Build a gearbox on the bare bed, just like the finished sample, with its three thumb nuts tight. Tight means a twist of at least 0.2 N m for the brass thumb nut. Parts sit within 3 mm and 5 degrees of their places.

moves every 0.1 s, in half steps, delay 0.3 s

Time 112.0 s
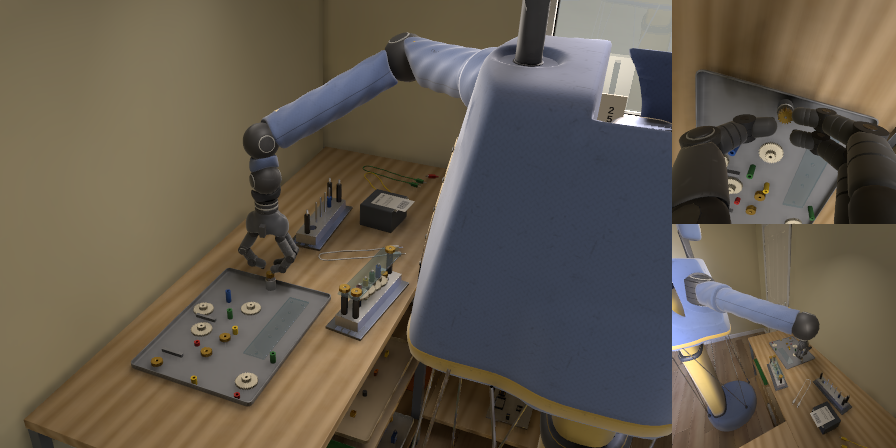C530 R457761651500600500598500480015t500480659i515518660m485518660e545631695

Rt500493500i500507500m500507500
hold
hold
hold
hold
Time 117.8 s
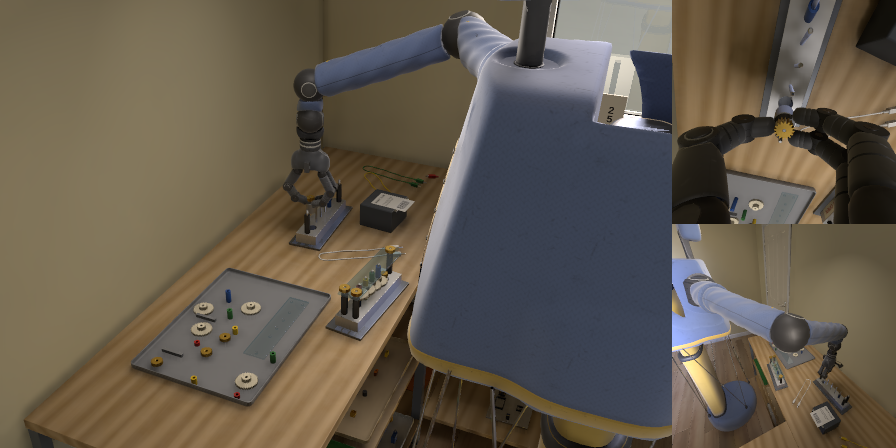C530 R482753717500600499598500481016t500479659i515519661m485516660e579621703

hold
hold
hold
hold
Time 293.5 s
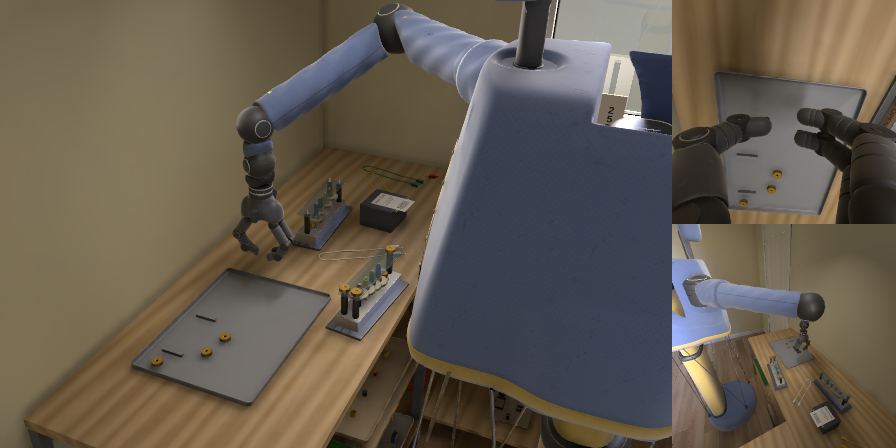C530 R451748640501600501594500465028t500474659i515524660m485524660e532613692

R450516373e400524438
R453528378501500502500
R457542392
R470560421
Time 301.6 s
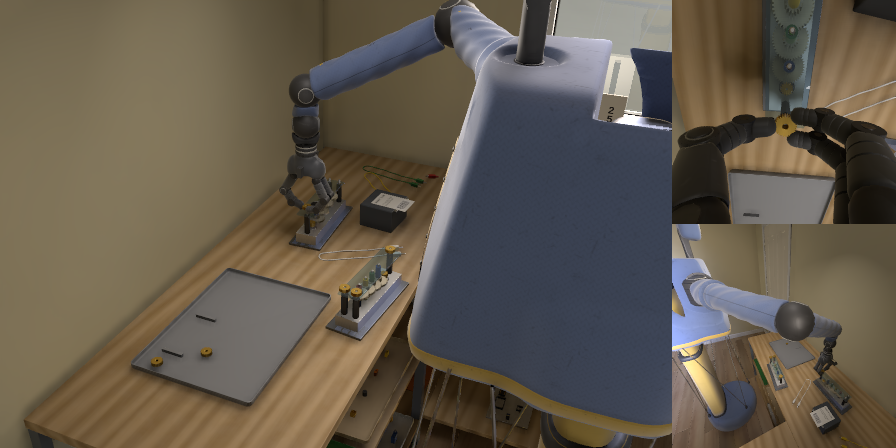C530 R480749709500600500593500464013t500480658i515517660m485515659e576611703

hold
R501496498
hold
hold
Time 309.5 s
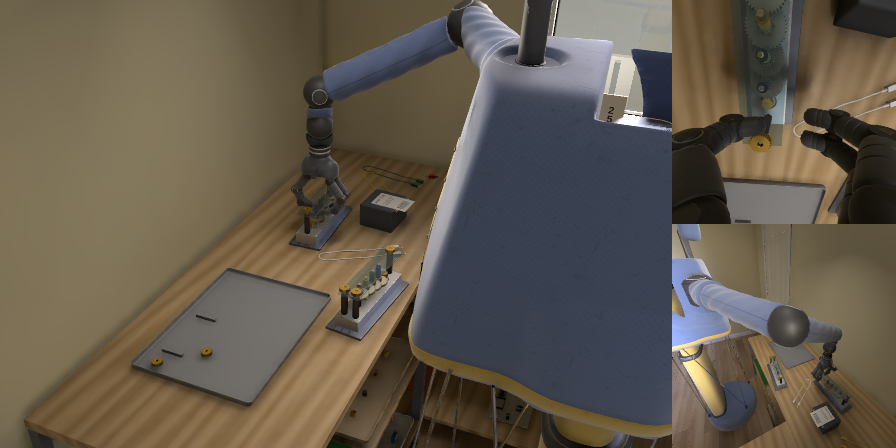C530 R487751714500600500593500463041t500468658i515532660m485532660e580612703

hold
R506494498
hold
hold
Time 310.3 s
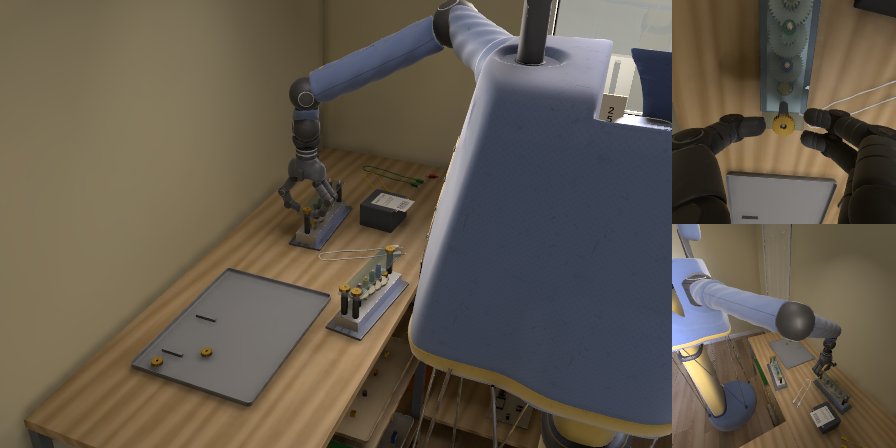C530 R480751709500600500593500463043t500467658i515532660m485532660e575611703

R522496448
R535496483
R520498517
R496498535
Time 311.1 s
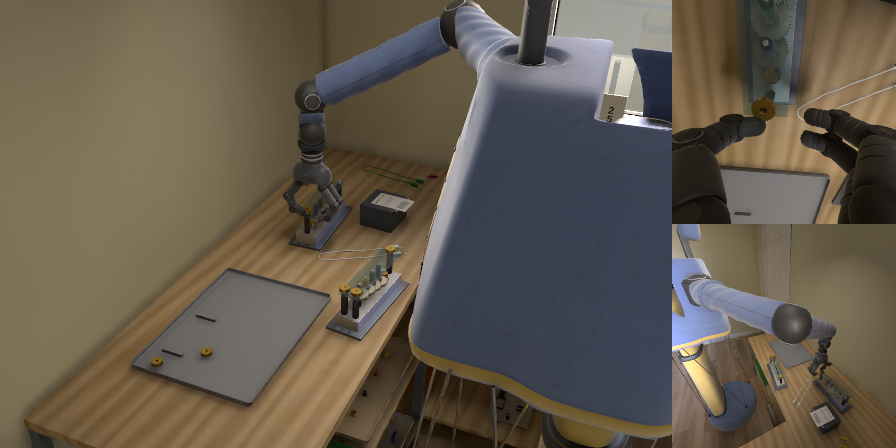C530 R483751704500600500593500464043t500466658i515532660m485532660e578612703

R535496513t500503500
R538496508e525496501
R519498515t500507498e502498501
R487496520t500508498e475500499
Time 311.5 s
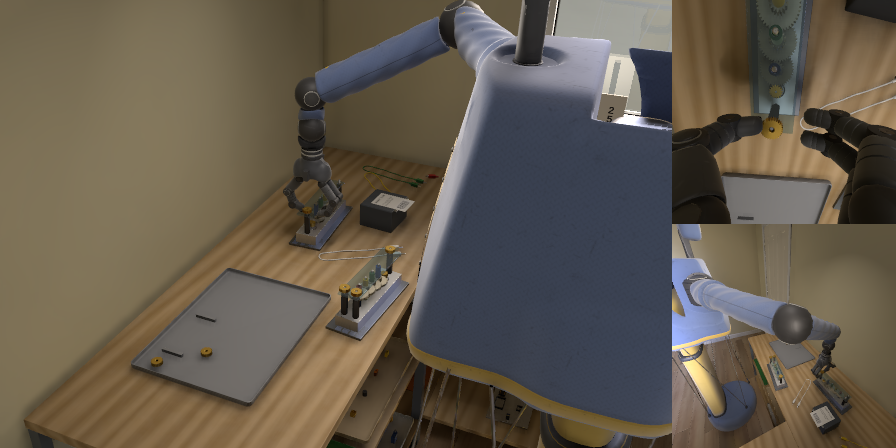C530 R485751710500600500593500463047t500462660i515532660m485532660e582612703

R451496496e445504498
R436496461t500499500e436500494
R461498430
R497494426
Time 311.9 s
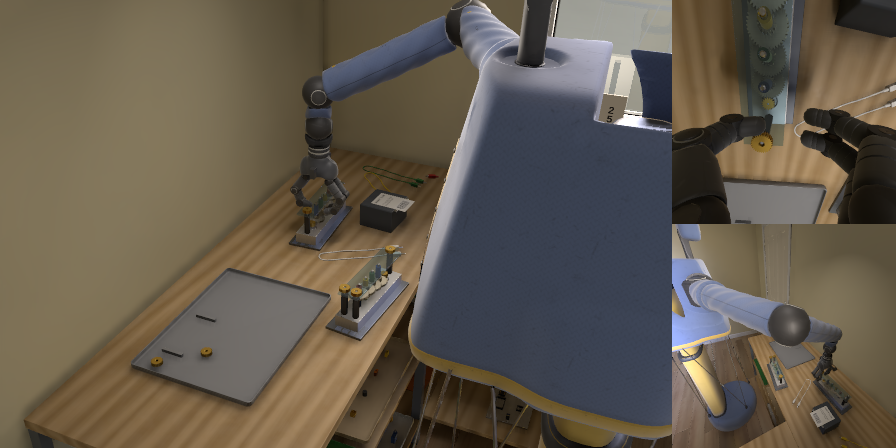C530 R486751714500600499593500463041t500468659i515532660m485532660e579611703

R533498450
R542496486
R522498517
R493498533
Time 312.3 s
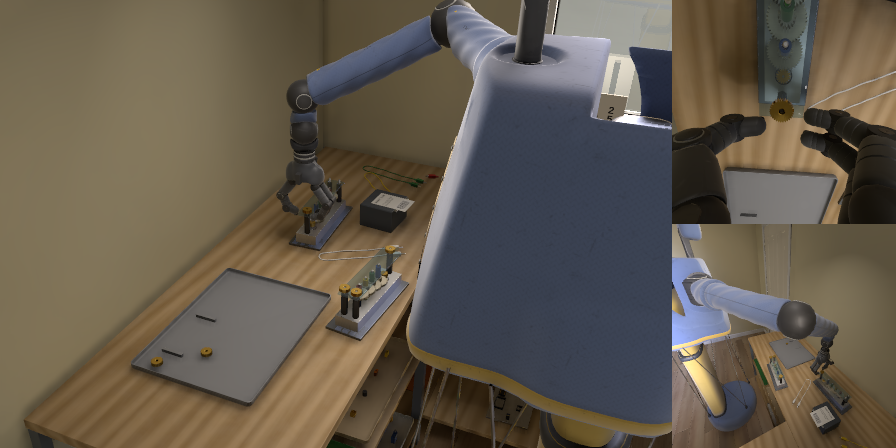C530 R480751702501600500593499463042t500467659i515532660m485532660e575611703

R487496535
R503496532
R518496526
R527496519
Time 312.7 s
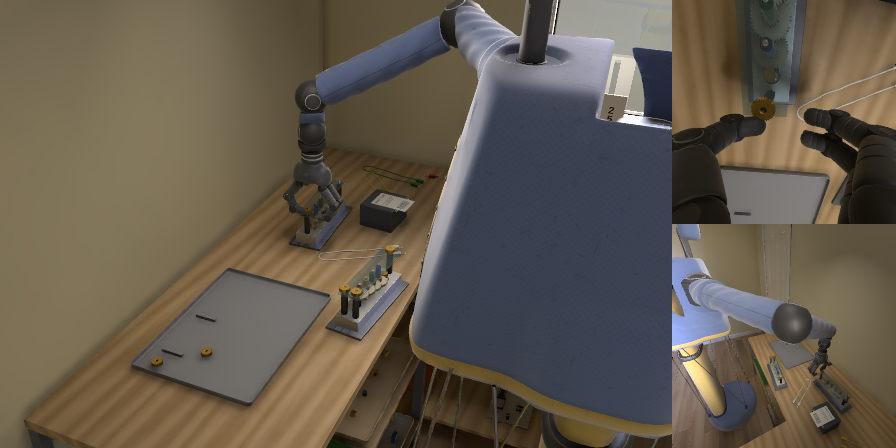C530 R483751703500600500593500464043t500466659i515532660m485532660e578612703

R535496513
R538496508t500505498
R517498516t500507498
R487498520t500508498
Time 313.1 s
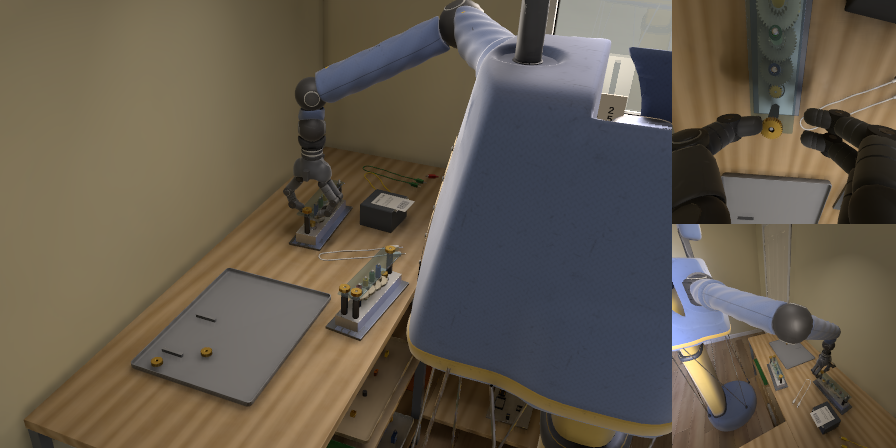C530 R485751710500600500593500463047t500462660i515532660m485532660e582612703

R453496495t500503499e445498498
R438496460t500499500
R459494431
R497496426
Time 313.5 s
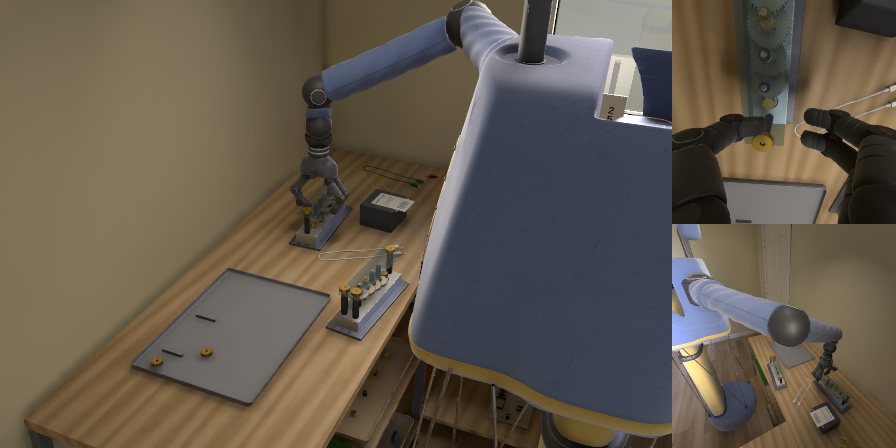C530 R486751714500600499593500463041t500468658i515532660m485532660e579612703

R531496451
R542496486
R522498517
R495498533
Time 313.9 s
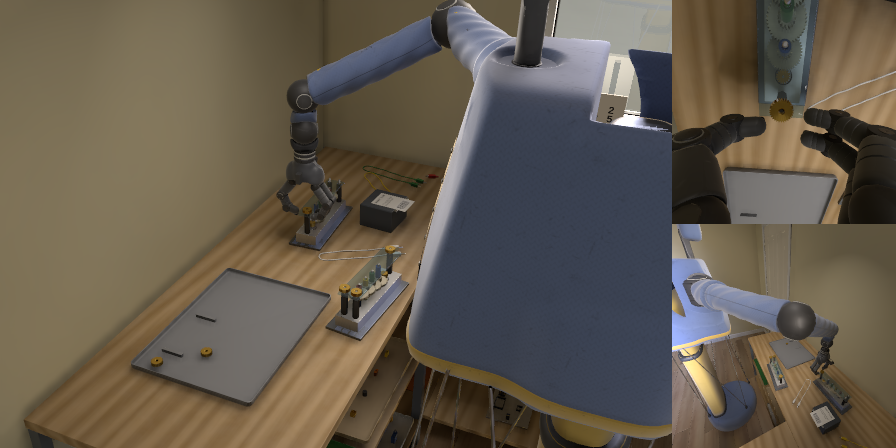C530 R480751701501600500593500463042t500467658i515532660m485532660e577612703

R487498535
R501498533
R516498526t500500501e508496500
R527496519
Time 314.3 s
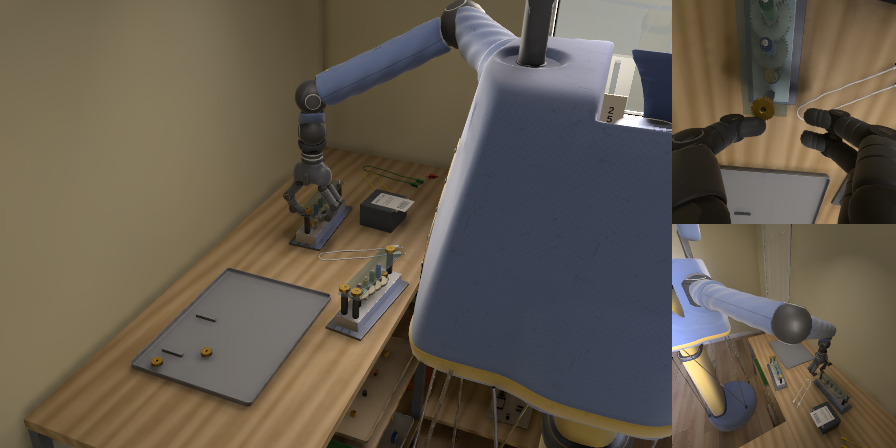C530 R483751704500600500593500464043t500467658i515532660m485532660e578612703

R537496512t500502500
R538498508t500504499
R517498516t500507498
R487496520t500508498
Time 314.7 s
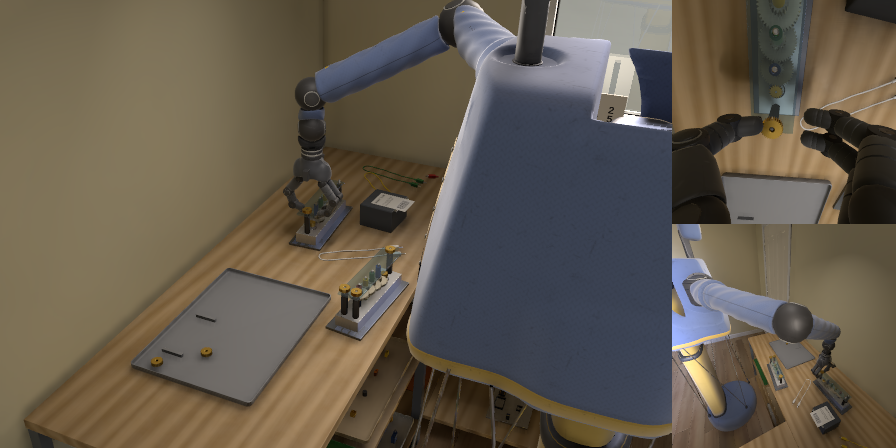C530 R485751710500600500593500463047t500462660i515532660m485532660e581611703

R455496495t500504499
R442498465t500499500
R458498464
hold
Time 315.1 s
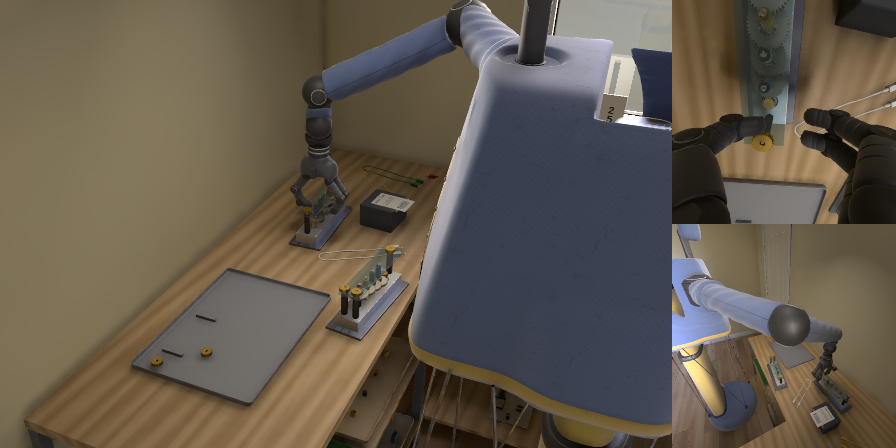C530 R488751713500600500593500463042t500467659i515532660m485532660e582612703

hold
R504494499
hold
hold
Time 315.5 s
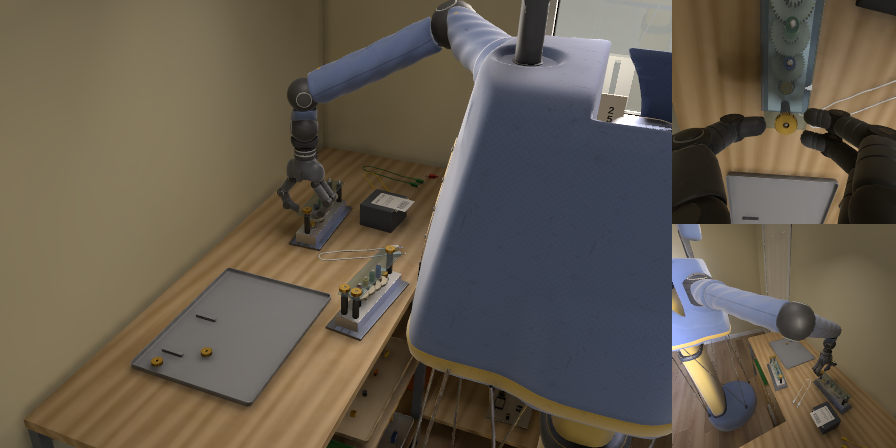C530 R479751709501600500593499463043t500467659i515532660m485532660e575612703

hold
hold
R504496463
R510496436
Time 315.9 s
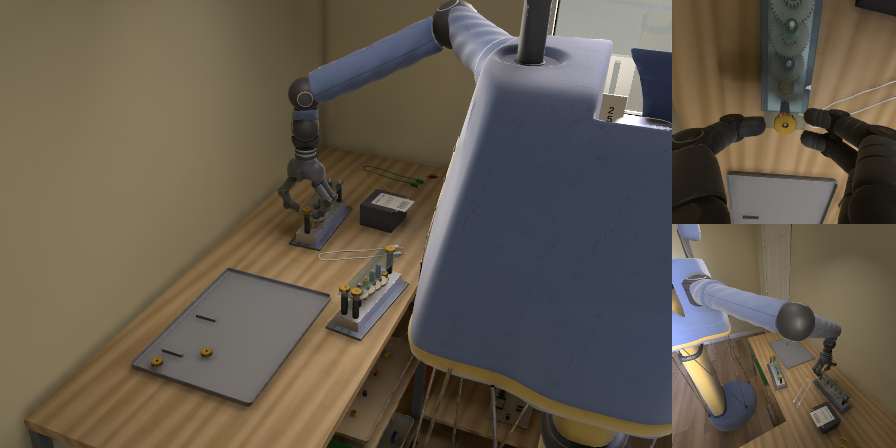C530 R479751709500600500593500463043t500467659i515532660m485532660e574612703

R526498448e517498501
R537498485
R520496517
R496498535
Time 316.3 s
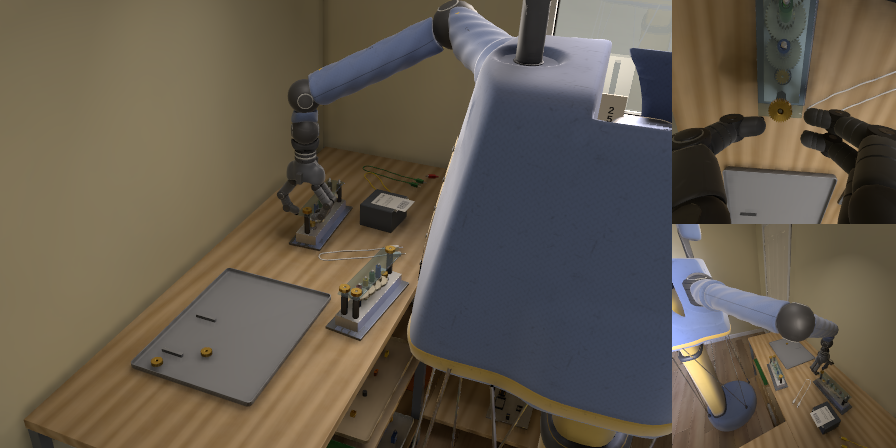C530 R481751701500600500593500463043t500467659i515532660m485532660e577612703

R489498534
R503498530
R516496525
R527496519
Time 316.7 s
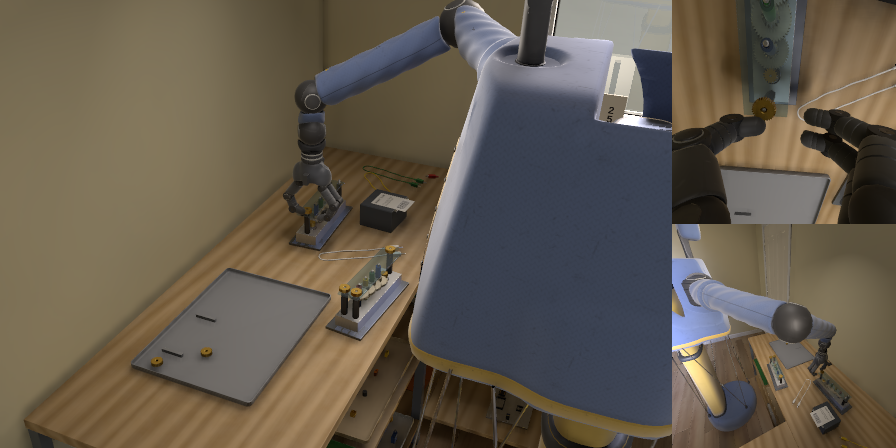C530 R483751704500600500593500464043t500466659i515532660m485532660e577612703

R535496513t500503499
R538498508
R517498514t500507498
R489498520t500507498
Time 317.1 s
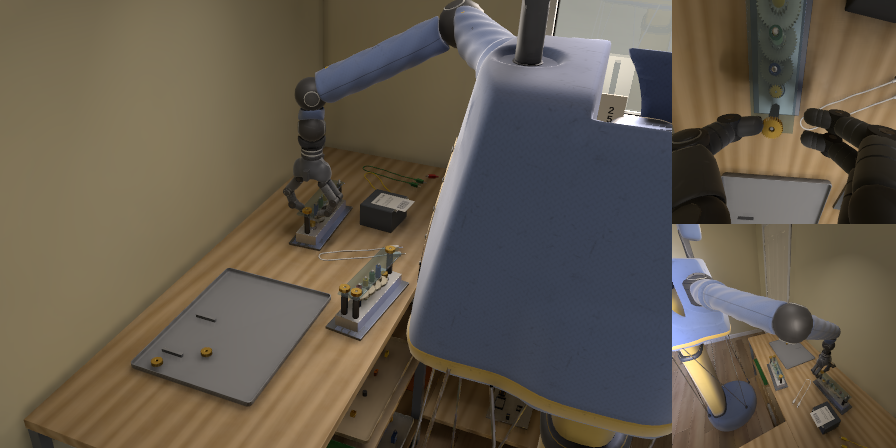C530 R485751710500600500593500463047t500462660i515532660m485532660e582612703

R453496495
R438496460t500499500
R459496431e455496497
R497496426
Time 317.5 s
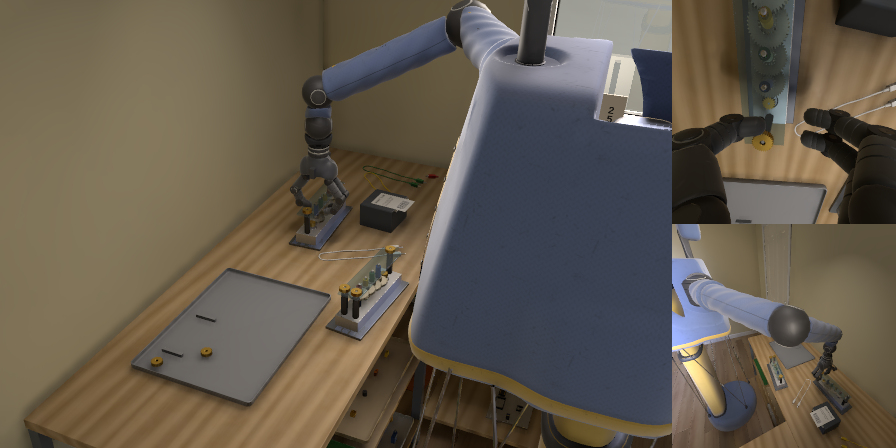C530 R488751713500600500593500463042t500468658i515532660m485532660e582612703

R529494452
R544496485
R522498518
R493498533
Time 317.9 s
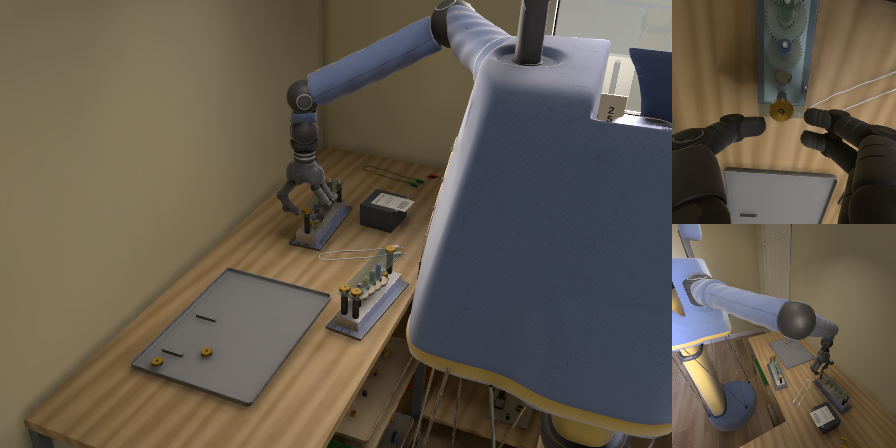C530 R480751702501600500593499463043t500467658i515532660m485532660e575611703

R487498535
R503500532
R518498526t500500501
R527496519
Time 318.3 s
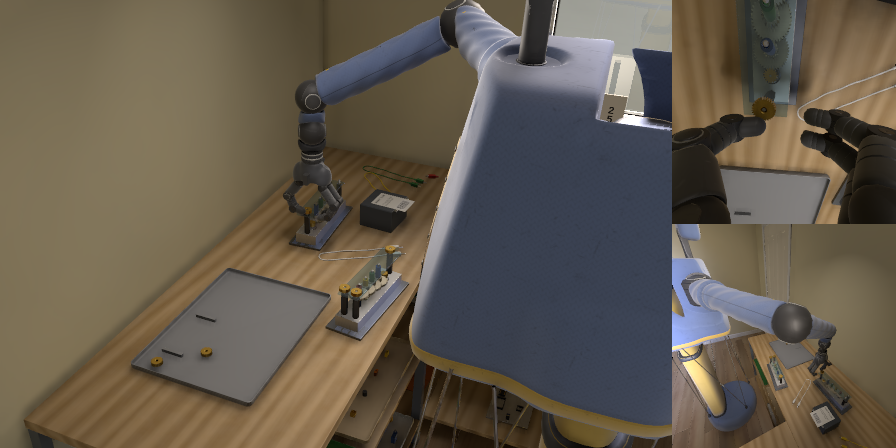C530 R482751704500600500593500464043t500467658i515532660m485532660e577612703

R535496513t500502500
R538498508t500504499
R517498516t500507498
R487498520t500508498
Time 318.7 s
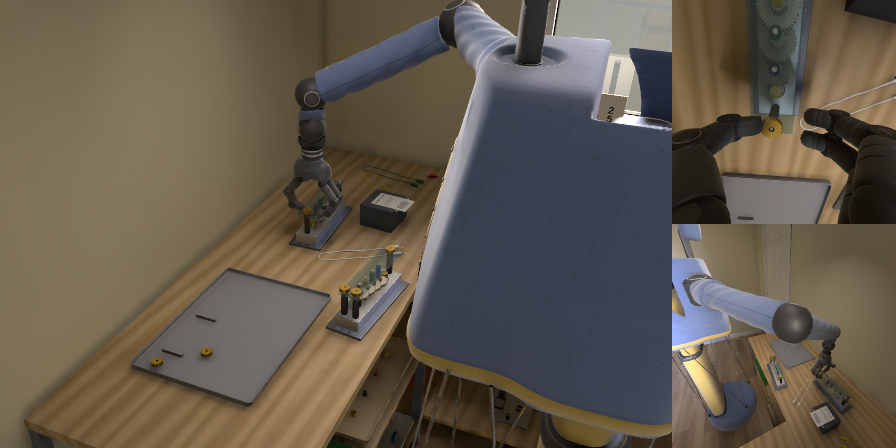C530 R485751709500600500593500463047t500463660i515532660m485532660e580612703

R451496496t500504499
R438496460t500499500
R459496431e457496496
R499496425
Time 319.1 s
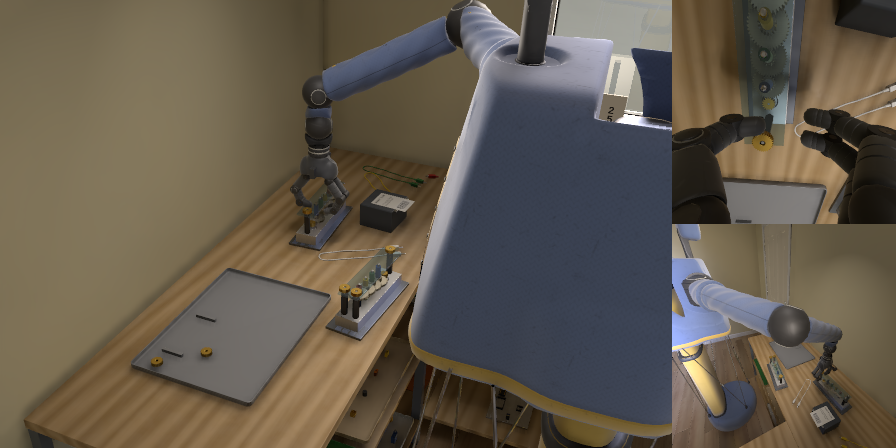C530 R488751713500600500593500463042t500468659i515532660m485532660e582612703

R531494451
R542496486
R520496517
R493498533
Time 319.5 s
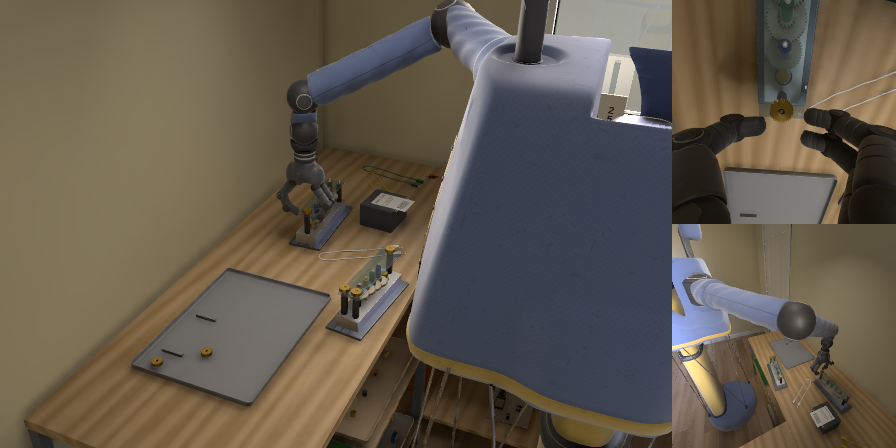C530 R480751701501600500593499463043t500467659i515532660m485532660e577612703

R487498535
R504498534
R518498526
R527496519
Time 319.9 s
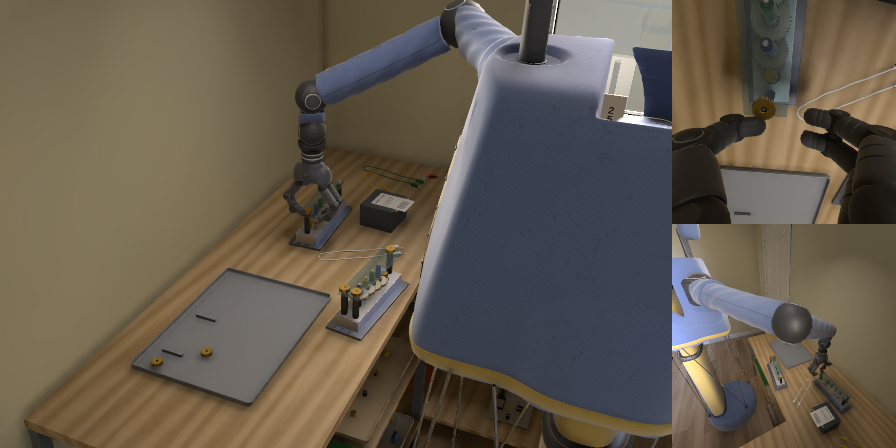C530 R482751704500600500593500464043t500466658i515532660m485532660e577612703

R535496513
R538498508t500504499
R517498516t500506499
R487498520t500507498
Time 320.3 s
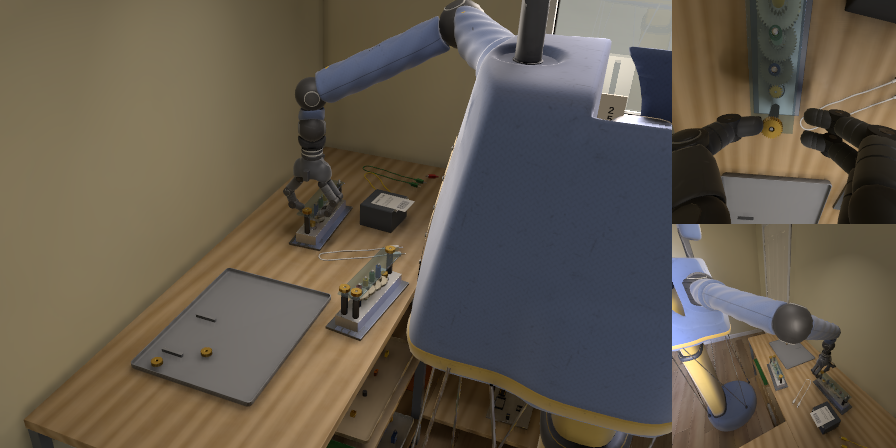C530 R485751710500600500593500463047t500462660i515532660m485532660e582612703

R455496495
R442498465t500500499e438498495
R458496464t500498501
Rt500498501
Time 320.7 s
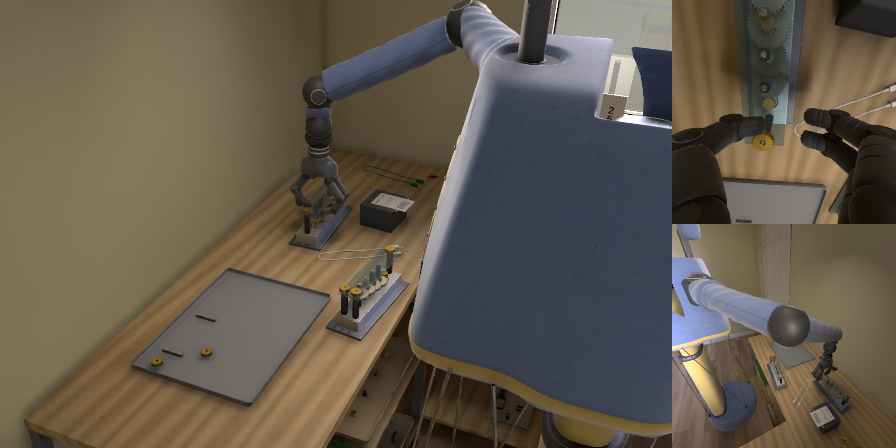C530 R486751714500600499593500463042t500468658i515532660m485532660e579612703

hold
hold
hold
hold
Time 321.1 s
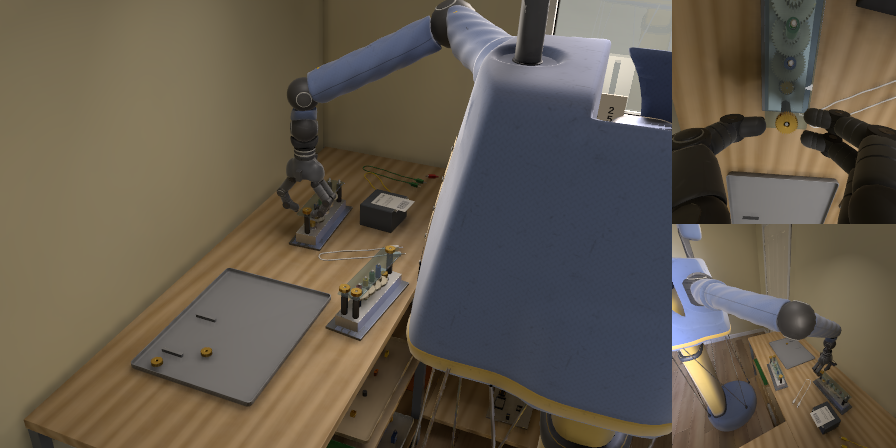C530 R479751709501600500593499463043t500467659i515532660m485532660e574611703

hold
hold
R501494498t500505500i500495500m500496500
R501490498t500506500m500495500
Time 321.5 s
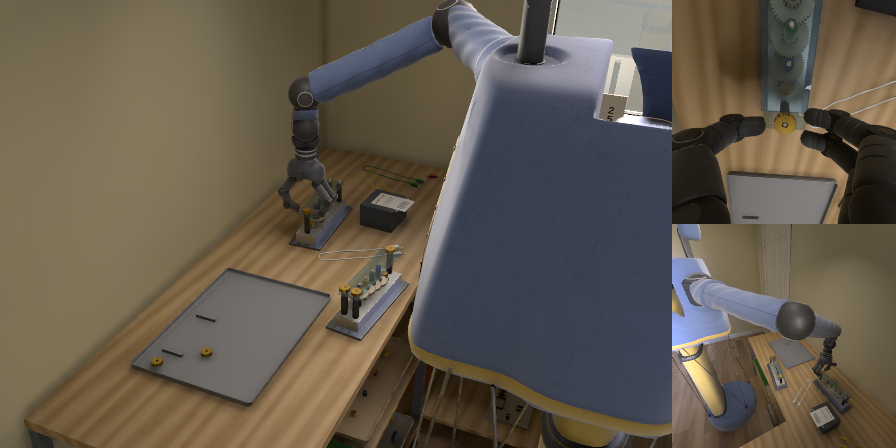C530 R479751709500600500593500463043t500467659i515532660m485532660e574611703

Ri500495500
Rt500503500i500495500m500495500
Rt500502500i500495500m500495500
R501496496500504500500t500502500i500495500
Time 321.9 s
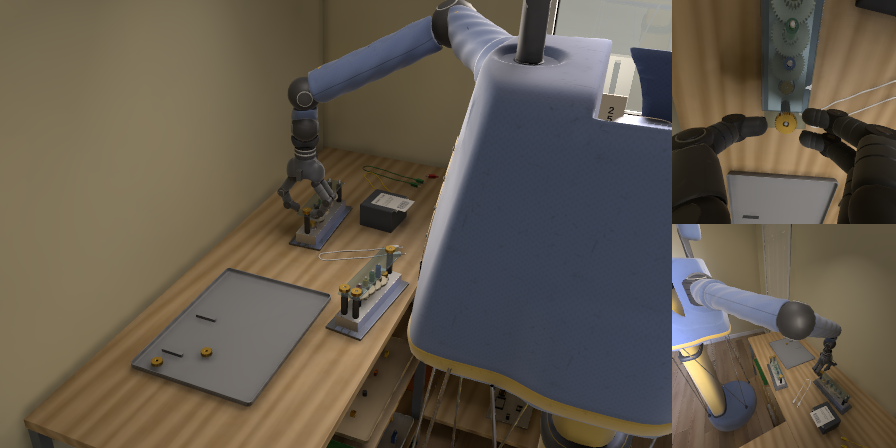C530 R479750709500600500593500463036t500470659i515529660m485529660e574611703

R501496498500524500500t500503500i500495500m500495500
R501496498500544500500t500503500i500495500m500495501
R503498497500554500500t500504500i500495500
R503498497500556500500t500504500i500495500m500495500
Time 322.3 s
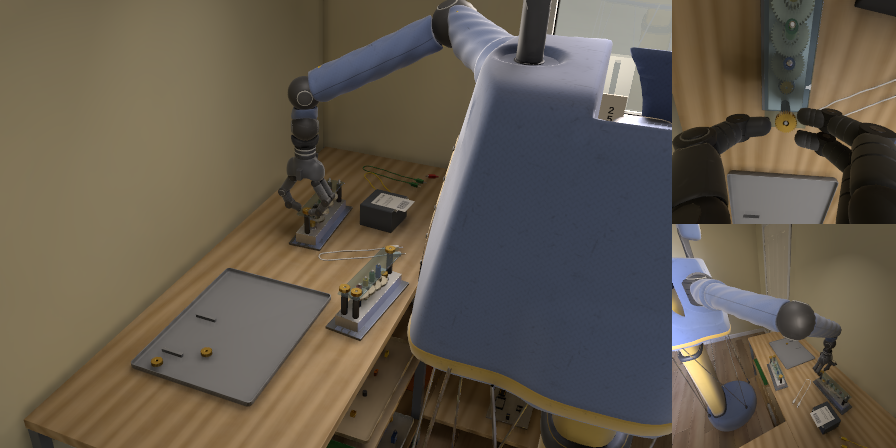C530 R479750709500600500592500461027t500474659i515523660m485523660e575612703

R501496498500556500500t500504500i500495500m500494500
R501496498500556500500t500501500i500499500e494504500
R499496498500556500500t500499500m500495500
R499496498500556500500t500499499m500495499
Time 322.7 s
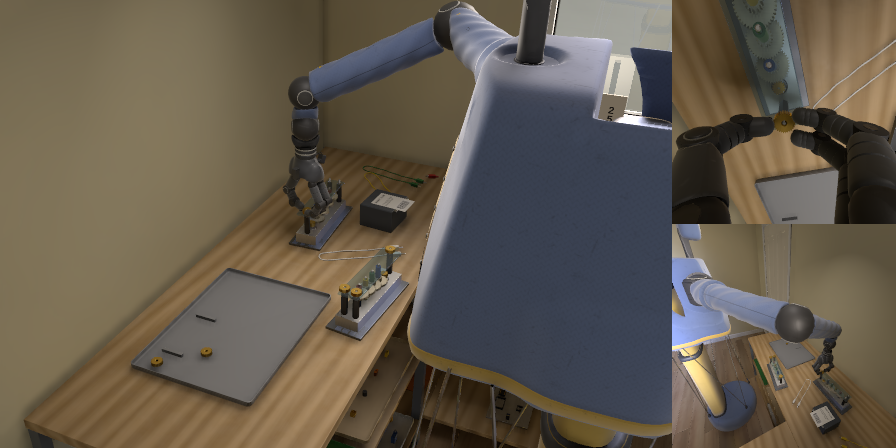C530 R480750709500600499570499428017t500478659i515517660m485518660e576614703

R501498498500556500500i500500499m500495499
R503498497500556500500m500495500
R501496498500556500500t500502499i500499499m500501500
R502496499500556500500t500508497i500495498m500497498
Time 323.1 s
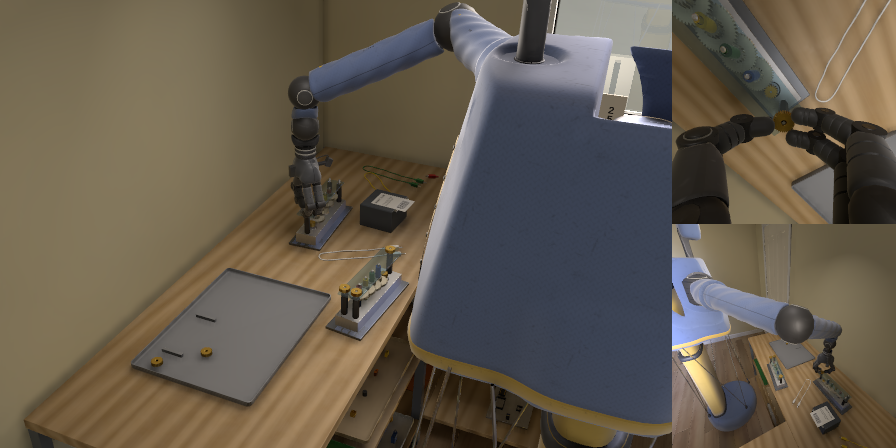C530 R479750709500600499535499406015t500477659i515517661m485512660e576615703

R503498497500556500500t500514494i500490496m500492495
R503498497500556500500t500513494i500489495m500491495e500506500
R503498497500558500500t500514493i500488494m500491495
R505498494500554500500m500491495
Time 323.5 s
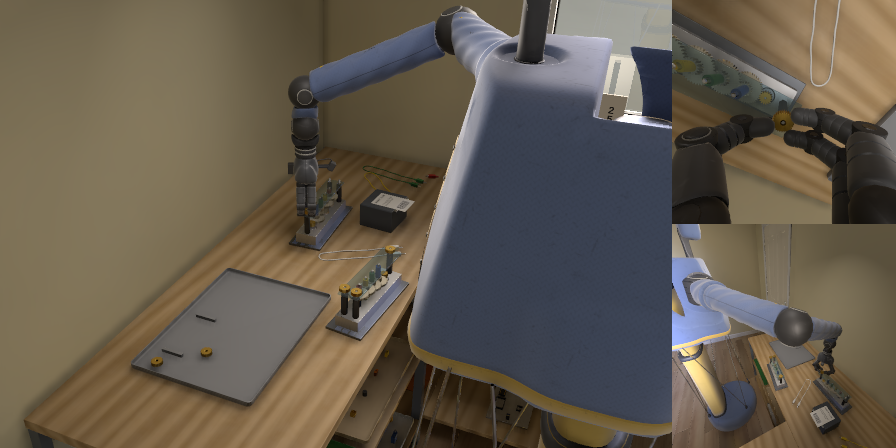C530 R479750709500600499495500400013t500478658i515517660m485510660e577617703

R505498494500534500500t500515493i500487494
Rt500515492i500487493m500490495
hold
Rt500516491i500486492m500489494
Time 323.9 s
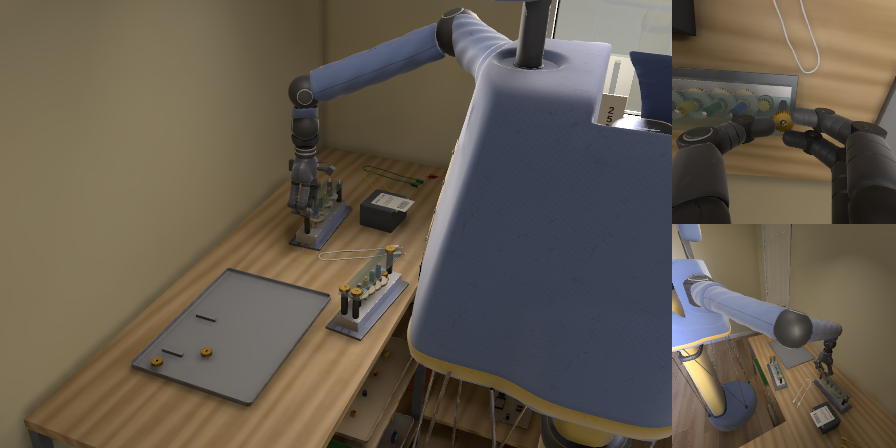C530 R479750709500600500457500410012t500479659i515517660m485509659e578617703

R505500494500502500500
R503500495500518500500
R503500495500534500500
R503500495500542500500e496506499
